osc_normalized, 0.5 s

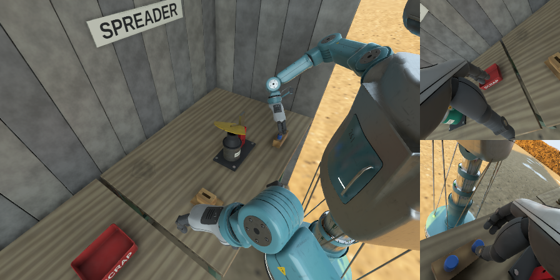R 253 -361 108, -24 -2 -97, -7 100 0, 36, tips 15 22 125, 24 72 125, 7 72 125. L 490 279 321, 0 0 -100, -98 21 0, 96, tips 15 12 123, 21 -106 124, 4 -106 125. Base. Camera 438 451 784, 16 -70 -69, -98 -18 -4

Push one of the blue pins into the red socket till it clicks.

[-0.001, 0.002, -0.259, 0.002, 0.004, 0.014, 0.41, -0.001, 0.019, -0.002, 0.000, -0.013, -0.001, 0.000, -0.017, 0.003, 0.000, 0.000, 0.000, 0.000, 0.000, 0.000, -1.00, 0.000, 0.000, 0.000, 0.000, 0.000, 0.000, 0.000, 0.000, 0.000, 0.000, 0.000, 0.000]
